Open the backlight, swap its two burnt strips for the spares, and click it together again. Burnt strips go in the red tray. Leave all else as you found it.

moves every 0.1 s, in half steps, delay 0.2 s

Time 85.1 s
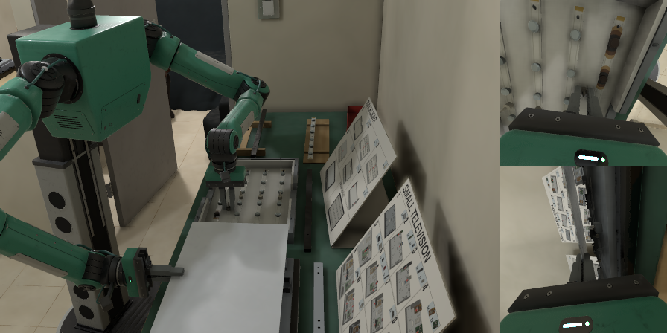C527 R453686480599500489500600500002e350614456 L474704577500600500400500510013e494646668

L500500503
hold
hold
hold
L500472503
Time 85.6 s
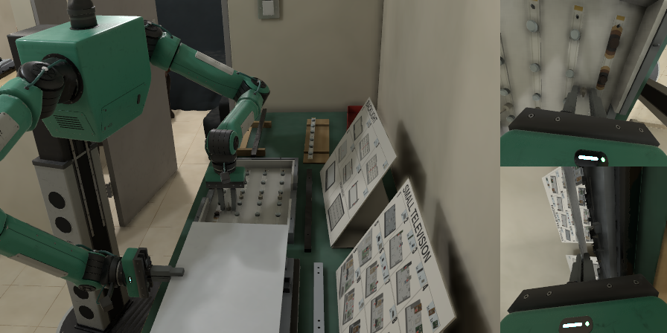C527 R453686480599500489500600500002e349614456 L474704577500600500400500510023e493646668

L497446505
L492432522
L485440545500500500507
L477464568
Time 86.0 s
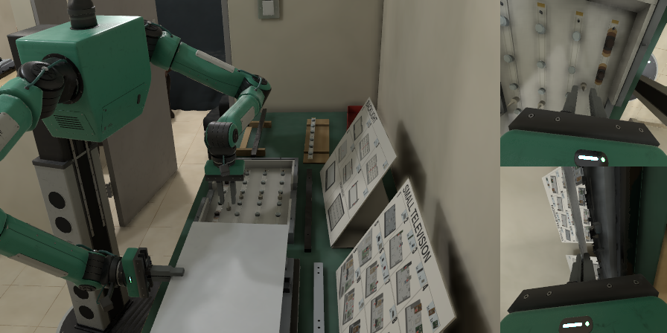C527 R453686480599500489500600500002e349614456 L474697578500600500400500510023e495644668

L473494582
L477520564
L487532533
L496524511
